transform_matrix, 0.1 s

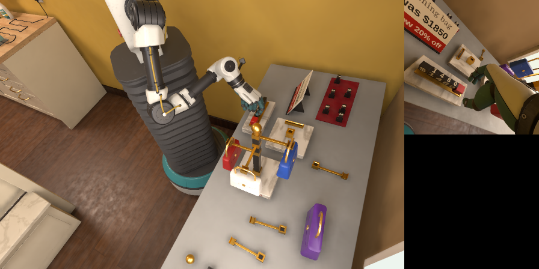R 272 -400 126, -11 -8 -99, 60 -80 0, 45, tips 14 16 125, 24 77 125, 7 77 125, -10 40 66, -21 39 60. Base. Camera -46 -1030 930, 8 61 -79, 91 -36 -19
matrix: 0.795 0.597 -0.111 0.272 0.591 -0.803 -0.082 -0.400 -0.138 0.000 -0.990 0.126; gripper: 0.045; thumb: 0.014 0.016 0.125; index: 0.024 0.077 0.125; middle: 0.007 0.077 0.125; ring: -0.010 0.040 0.066; little: -0.021 0.039 0.060
base: 0.000 0.000 0.000

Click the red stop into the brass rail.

matrix: 0.795 0.596 -0.113 0.256 0.591 -0.803 -0.082 -0.388 -0.139 -0.001 -0.990 0.153; gripper: 0.046; thumb: 0.014 0.017 0.125; index: 0.024 0.076 0.125
